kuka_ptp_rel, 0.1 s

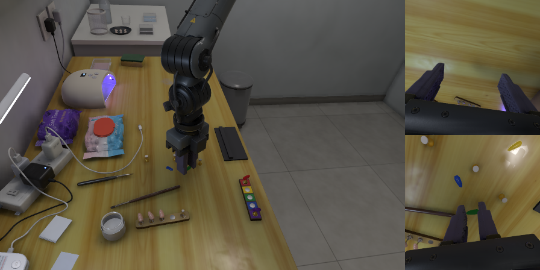R joints 76 40 -123 87 -48 -9 10, 441 -283 38, 0 0 -100, -80 -60 0, 22. L joints -1 3 -14 107 3 -98 12, 435 167 116, 12 0 -99, 0 100 0, 94. Torso joints 497. Base. Camera 512 207 540, -16 -76 -63, -99 16 7

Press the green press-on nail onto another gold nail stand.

R: PTP_REL {A1 0.03, A2 2.34, A3 0.01, A4 2.12, A5 0.19, A6 -1.10, A7 1.02}
R: GRIP(15.3)
